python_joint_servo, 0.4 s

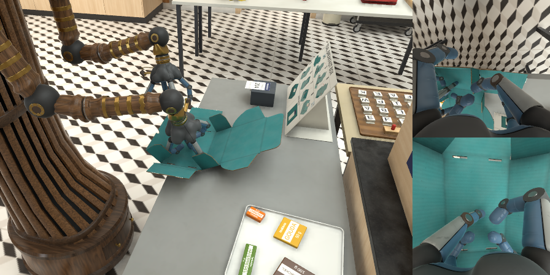R joints -15 16 2 79 20 -85 56, 674 -2 21, 10 37 -92, 73 -65 -19, 14, tips 0 0 178, 34 0 132, 0 34 132, -34 0 132. L joints -11 -6 11 115 17 -98 -49, 539 174 85, 19 -26 -94, -56 76 -33, 0, tips 0 -19 153, 80 0 176, 0 -35 132, -80 1 176. Torso joints 504. Base. Camera 967 -992 841, -18 78 -60, 97 23 0
right.servo_j([-0.259, 0.283, 0.036, 1.386, 0.341, -1.478, 0.986])
right.gripper.move(0.014)
right.move_thumb(0.000, 0.000, 0.178)
right.move_index(0.034, 0.000, 0.132)
right.move_middle(0.000, 0.034, 0.132)
right.move_ring(-0.034, 0.000, 0.132)
left.servo_j([-0.198, -0.097, 0.200, 2.010, 0.289, -1.704, -0.862])
left.gripper.move(0.000)
left.move_thumb(0.000, -0.019, 0.153)
left.move_index(0.080, 0.000, 0.176)
left.move_middle(0.000, -0.035, 0.132)
left.move_ring(-0.080, 0.001, 0.176)
torso.move(0.504)
base.move(0.000, 0.000, 0.000)

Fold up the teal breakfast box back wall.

right.servo_j([-0.262, 0.280, 0.034, 1.369, 0.341, -1.468, 0.981])
right.gripper.move(0.029)
right.move_thumb(0.000, -0.015, 0.185)
right.move_middle(0.000, 0.035, 0.133)
left.servo_j([-0.152, 0.013, 0.256, 1.897, 0.329, -1.761, -1.093])
left.move_thumb(0.000, -0.020, 0.153)
left.move_index(0.090, 0.000, 0.178)
left.move_middle(0.000, -0.034, 0.133)
left.move_ring(-0.090, 0.000, 0.178)
